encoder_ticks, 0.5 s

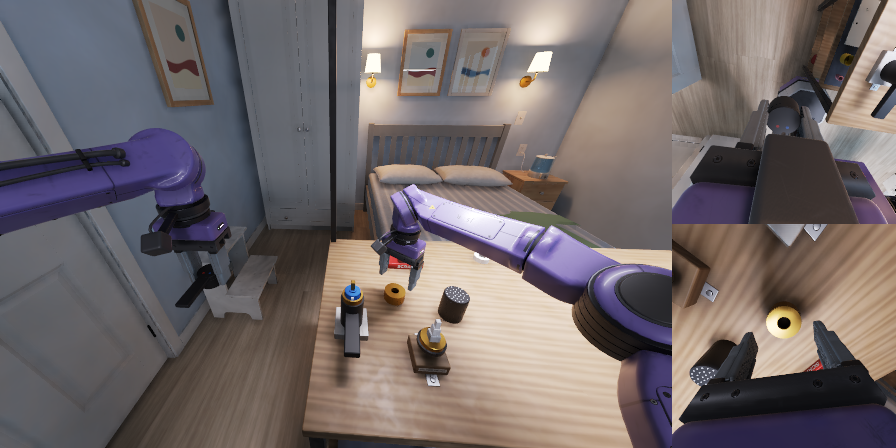R joints 117 20 65 66 85 106 -134, 603 -133 81, -1 0 -100, 65 76 -1, 76. L joints 165 42 36 101 -6 -111 70, 444 259 211, 0 0 -100, 0 -100 0, 41. Torso joints 560. Base. Camera 141 5 502, 87 5 -50, 6 -100 0
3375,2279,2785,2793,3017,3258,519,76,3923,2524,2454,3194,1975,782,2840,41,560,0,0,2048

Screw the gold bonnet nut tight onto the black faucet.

3367,2286,2785,2802,3015,3244,521,76,3924,2524,2454,3194,1976,782,2840,31,560,0,0,2048
